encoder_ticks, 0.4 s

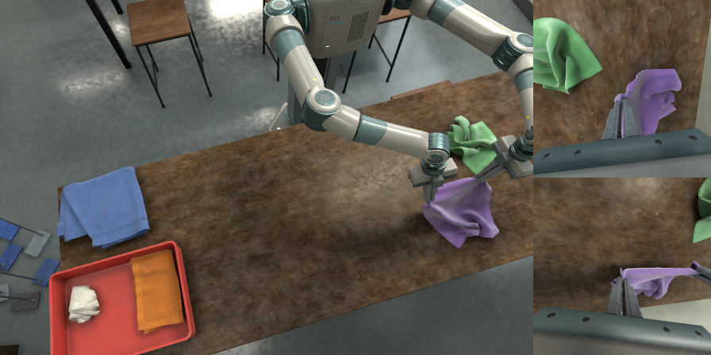R joints 96 5 -99 64 -90 67 -112, 779 78 125, 28 19 -94, 9 97 22, 4. L joints 88 33 -81 62 -87 92 -63, 764 280 126, 0 -16 -99, 100 -3 1, 5. Torso joints 738. Base. Camera 1034 -522 1238, -40 8 -91, 27 96 -4
3143,2101,922,2778,1026,2813,772,4,3054,2427,1131,2749,1054,3098,1328,5,738,0,0,2048

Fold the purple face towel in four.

3174,2192,978,2842,1110,2861,815,2,3102,2413,1142,2799,1074,3145,1418,0,738,0,0,2048
